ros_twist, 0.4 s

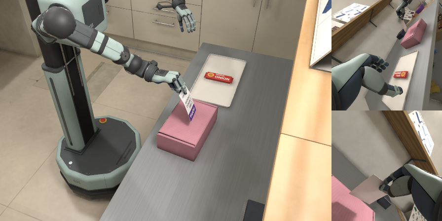R 609 -223 1028, 65 -4 -76, 76 -5 65, 0, tips 12 35 104, 14 44 105, 5 37 55, -9 36 48. L 454 244 993, 32 -28 -90, -68 59 -43, 62, tips 13 -2 105, 18 -76 105, 3 -77 105, -11 -77 102. Base. Camera 892 -1058 1779, -28 67 -69, 93 38 -1

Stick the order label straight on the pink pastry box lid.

right_twist: {linear: {x: 0.005, y: -0.006, z: -0.003}, angular: {x: 0.01, y: 0.01, z: 0.00}}
right_gripper: {position: 0.000}
right_thumb: {thumb_x: 0.000, thumb_y: 0.000, thumb_z: 0.000}
right_index: {index_x: 0.000, index_y: 0.000, index_z: 0.000}
right_middle: {middle_x: 0.000, middle_y: 0.000, middle_z: 0.000}
right_ring: {ring_x: 0.000, ring_y: 0.000, ring_z: 0.000}
left_twist: {linear: {x: 0.004, y: -0.005, z: -0.001}, angular: {x: 0.00, y: 0.00, z: 0.00}}
left_gripper: {position: 0.062}
left_thumb: {thumb_x: 0.000, thumb_y: 0.000, thumb_z: 0.000}
left_index: {index_x: 0.000, index_y: 0.000, index_z: 0.000}
left_middle: {middle_x: 0.000, middle_y: 0.000, middle_z: 0.000}
left_ring: {ring_x: 0.000, ring_y: 0.000, ring_z: 0.000}
cmd_vel: {linear: {x: -0.003, y: 0.006}, angular: {z: 0.001}}
